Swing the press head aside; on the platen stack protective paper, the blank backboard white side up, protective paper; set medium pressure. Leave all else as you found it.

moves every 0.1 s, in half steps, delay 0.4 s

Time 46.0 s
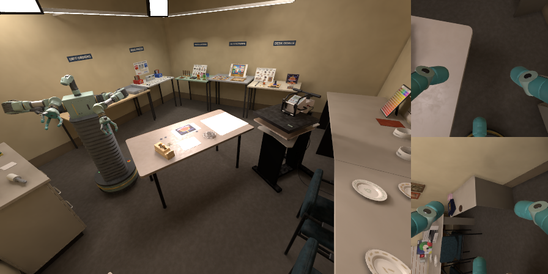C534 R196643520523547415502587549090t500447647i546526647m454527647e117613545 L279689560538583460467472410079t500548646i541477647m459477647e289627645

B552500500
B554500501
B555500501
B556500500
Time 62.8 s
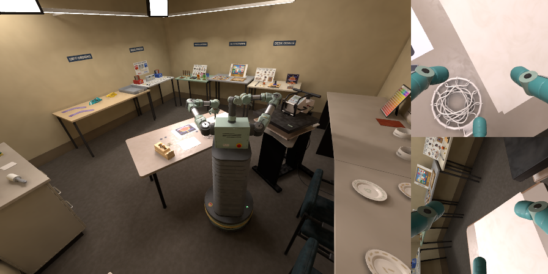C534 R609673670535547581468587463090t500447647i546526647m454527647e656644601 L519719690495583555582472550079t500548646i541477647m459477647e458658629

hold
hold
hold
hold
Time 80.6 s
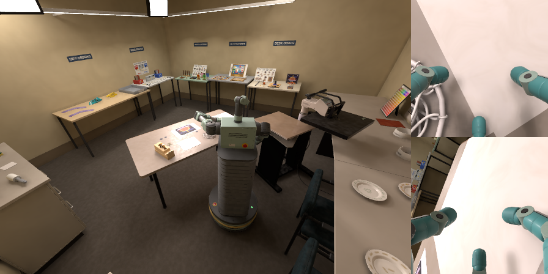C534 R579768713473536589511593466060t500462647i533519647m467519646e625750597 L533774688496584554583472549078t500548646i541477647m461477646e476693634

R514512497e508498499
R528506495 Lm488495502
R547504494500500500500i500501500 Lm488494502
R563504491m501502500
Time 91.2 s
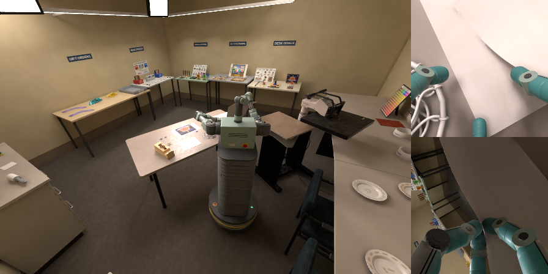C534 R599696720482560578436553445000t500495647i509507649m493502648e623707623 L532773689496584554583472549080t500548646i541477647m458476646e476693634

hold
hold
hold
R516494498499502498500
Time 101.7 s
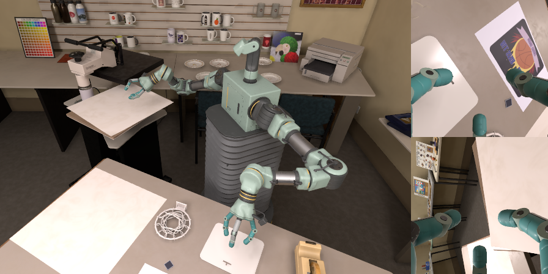C538 R395681583414547478551583479050t500467646i528516646m472517647e468701642 L533713377476583450465444425069t500542647i537478647m463479647e618662413

hold
hold
R501498504 L500496502
L499496504
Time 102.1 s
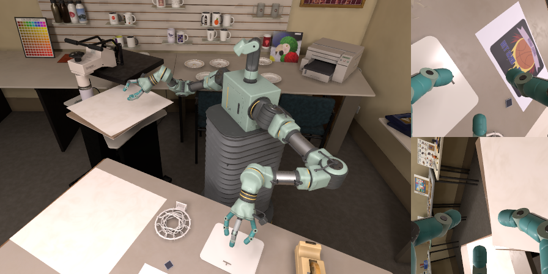C538 R394681581414547478550584481050t500467646i528516646m472517647e466701640 L533713377476583449465444425069t500542647i537478647m463479647e618662413

R501500504
hold
hold
hold
R506504491500496500500 L497510495
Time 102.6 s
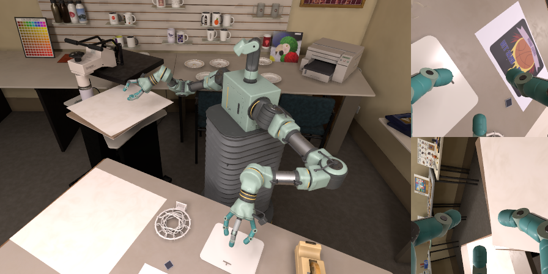C538 R394681581414547478551584481050t500467646i528516646m472517647e467701640 L533713377476583449465444425069t500542647i537478647m463479647e618662413

R510514475502492502500 L492528489
R520528451505486505500 L483556477
R527542429507482507500e506544462 L477578468
R534550412509478507500e509554455 L470592461
R536556402509474509500e512558449 L470598459
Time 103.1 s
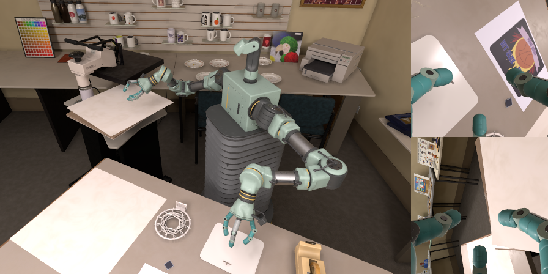C538 R394682580414547477551584482050t500467646i528516646m472517647e467701640 L532714377476583449464444425069t500542647i537478647m463479647e617662412

R538558401511474510500e516554452 L468598458
R538558401509474509500e516552452 L470598461498502500500
R538556401509474509500e516546452 L473588467
R538556401509472509500e515542454 L480576475
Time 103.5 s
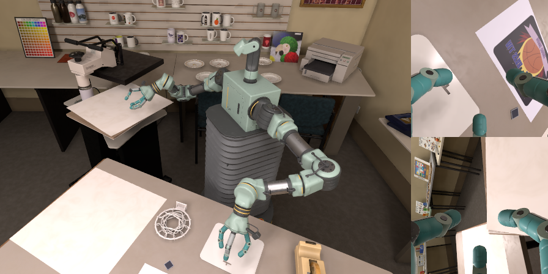C538 R399690567416544470549587491050t500467646i528516646m472517647e468708635 L528728371476583450464444425069t500542647i537478647m463479647e611661410

R538554403509474509500e515538454 L490556486
R537548407509474509500e511532455 L498540500
R535540408509476509500e507526455 L508522515
R534536410509476509500e503520454 L513510530
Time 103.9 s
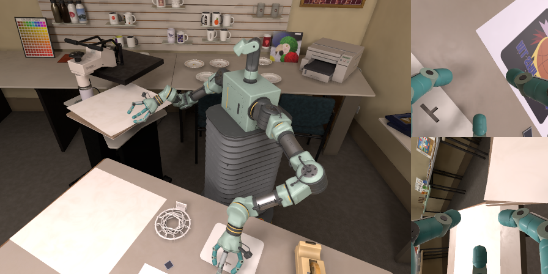C538 R406700548419542459544590504050t500467646i528516646m472517647e471717627 L523746364476583449464444426069t500542647i537478647m463479647e598661406

R532532414509476509500e501516456 L523504546
R529528422507478507500e500514460 L531502562m499497500
R524522439505482505500 L538502577
R517514458503488505500 L544500590i501496500m498494500
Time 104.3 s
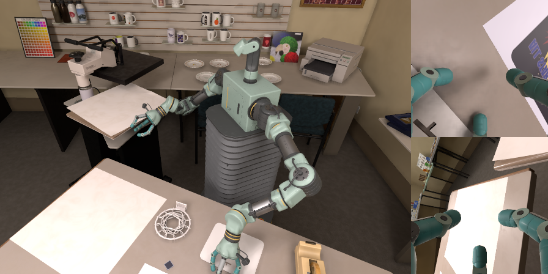C538 R412709531424540449537591516050t500467646i528516646m472517647e473723619 L522753364476583449464444426068t500542647i537480647m464480647e593663405

R509506481 L549500597i501495500
L549500599i501494500m498493500
R502498500 L549502597i501494501m498493501
L546502594i501494501m498493501
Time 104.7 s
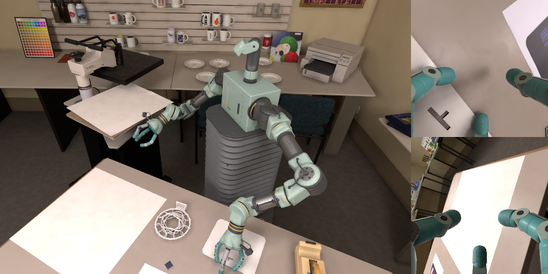C538 R417714517429539442531592524050t500467646i528516646m472517647e473726611 L527753374475582449464443426066t500542647i537482646m464482646e598663406

L542502582i502493501m498493501
L534502568
L528500551i502492501m499493501
L522494540i502492501
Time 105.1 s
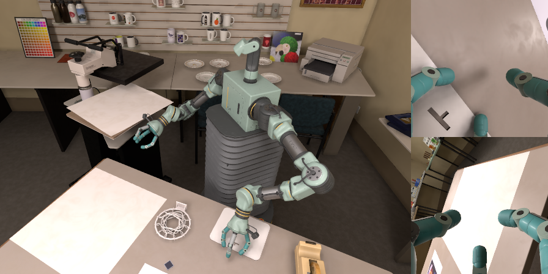C538 R418715515429539441529592525050t500467646i528516646m472517647e473726610 L534753388475582449464443426068t500542647i536481646m463481646e605664408

L513478522502500498500i502491500m498493500
L505456505504498499500
L494424487509498495500i501498500m499498500
L489398478515500492500i500504500m501504500
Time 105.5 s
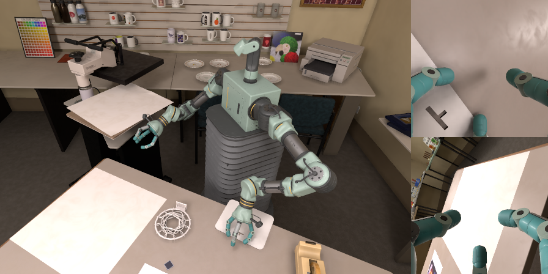C538 R418715515429539441529592525050t500467646i528516646m472517647e473726609 L540753401475582449464443426069t500542647i537480647m463479647e607664408

L486378473522500489500i499506500m501505500
L486368473527500486500
L486366473529500486500
L485372477530500487500m501501500
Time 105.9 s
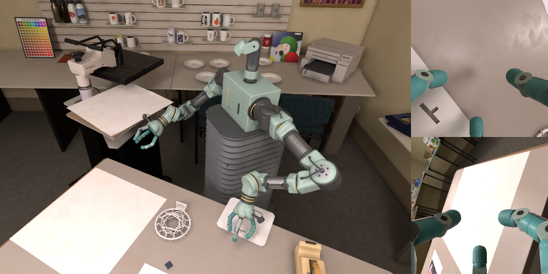C538 R418715515429539441529592525050t500467646i528516646m472517647e473726610 L540745402477585452463447424075t500542647i538473647m461473647e612663410

L489394482526500488500
L491422491520500491500
L497456495
hold
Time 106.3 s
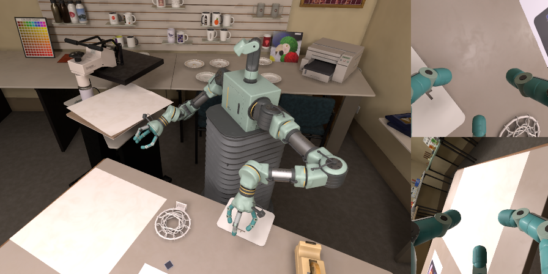C538 R418715515429539441529592525050t500467646i528516646m472517647e473726610 L538722397484593466460462417071t500543647i538478647m462478647e618661412

hold
hold
hold
hold
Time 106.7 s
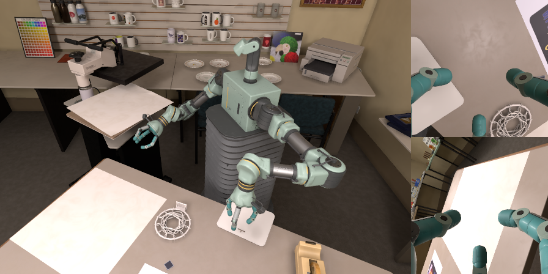C538 R418715515429539441529592525050t500467646i528516646m472517647e473726610 L537710394488596476458474413070t500543647i538478647m463478647e614659411

R499498504
hold
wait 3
B495500506
B487501517
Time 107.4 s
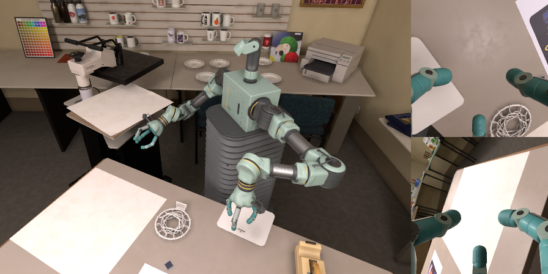C538 R418715515429539441529592525050t500467646i528516646m472517647e473726610 L537710394489596476458474413070t500543647i538478647m463478647e614659411

B477501530
B468501541
B459501552
B452501562
B447501569
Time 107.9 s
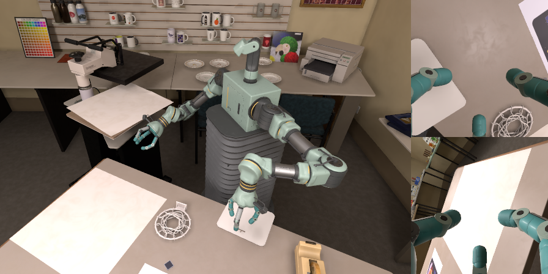C538 R419716513431539439529592526050t500467646i528516646m472517647e474726609 L541710394490597476460474412070t500543647i538478647m463478647e619659413

B442501575
B439501579
B437500582
B438500581
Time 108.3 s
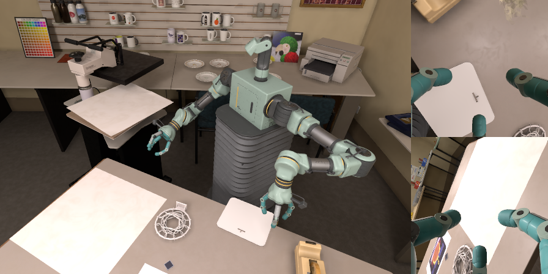C538 R441715499440539430525592529050t500467646i528516646m472517647e481726602 L579710399493596475473474407070t500543647i538478647m463478647e652659428

B439500579
L495496503 B443500574
B447500568
B454501560
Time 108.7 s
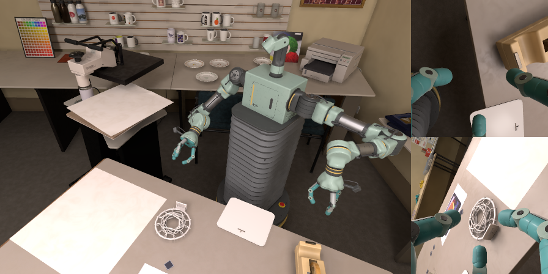C538 R478715484457539418518592534050t500467646i528516646m472517647e493726593 L634710417498597474494474404070t500543647i538478647m463478647e699659461

B461501551
B470501540
B478501528
B488501515
